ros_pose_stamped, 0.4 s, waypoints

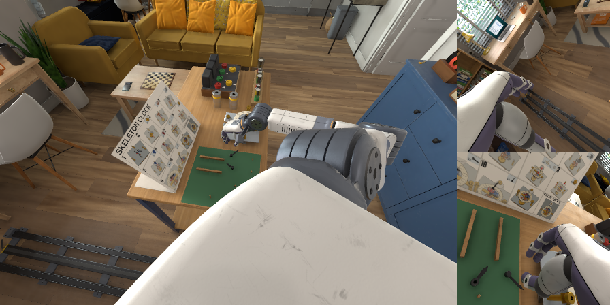R 388 -447 121, 0 0 -100, 100 8 0, 24, tips 15 27 124, 24 66 125, 6 67 125, -10 40 66, -21 39 60. L 539 151 493, 0 0 -100, -100 0 0, 96, tips 15 12 123, 21 -106 124, 4 -106 125, -13 -107 122, -28 -104 102. Base. Head -52 55. Camera 95 -57 737, 36 -45 -82, -78 -62 0
right_pose: {position: {x: 0.3885, y: -0.4469, z: 0.1209}, orientation: {x: 0.677, y: 0.736, z: -0.002, w: 0.001}}
right_gripper: {position: 0.0242}
right_thumb: {thumb_x: 0.0148, thumb_y: 0.0273, thumb_z: 0.1242}
right_index: {index_x: 0.0239, index_y: 0.0665, index_z: 0.1253}
right_middle: {middle_x: 0.0062, middle_y: 0.0665, middle_z: 0.1255}
right_ring: {ring_x: -0.0096, ring_y: 0.0399, ring_z: 0.0660}
right_little: {little_x: -0.0210, little_y: 0.0393, little_z: 0.0596}
left_pose: {position: {x: 0.5391, y: 0.1508, z: 0.4927}, orientation: {x: 0.707, y: -0.707, z: 0.000, w: 0.000}}
left_gripper: {position: 0.0960}
left_thumb: {thumb_x: 0.0151, thumb_y: 0.0120, thumb_z: 0.1231}
left_index: {index_x: 0.0211, index_y: -0.1056, index_z: 0.1242}
left_middle: {middle_x: 0.0040, middle_y: -0.1062, middle_z: 0.1253}
left_ring: {ring_x: -0.0125, ring_y: -0.1069, ring_z: 0.1215}
left_little: {little_x: -0.0281, little_y: -0.1044, little_z: 0.1022}
base: {forward: 0.0000, left: 0.0000, turn_left: 0.000}
head: {pan: -0.901, tilt: 0.959}

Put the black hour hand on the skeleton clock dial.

right_pose: {position: {x: 0.3668, y: -0.4232, z: 0.1098}, orientation: {x: 0.486, y: 0.874, z: 0.001, w: 0.002}}
right_thumb: {thumb_x: 0.0149, thumb_y: 0.0273, thumb_z: 0.1242}
right_index: {index_x: 0.0236, index_y: 0.0667, index_z: 0.1254}
right_middle: {middle_x: 0.0061, middle_y: 0.0664, middle_z: 0.1255}
right_ring: {ring_x: -0.0096, ring_y: 0.0399, ring_z: 0.0655}
right_little: {little_x: -0.0216, little_y: 0.0393, little_z: 0.0599}
left_pose: {position: {x: 0.5393, y: 0.1507, z: 0.4929}, orientation: {x: 0.707, y: -0.707, z: 0.000, w: 0.000}}
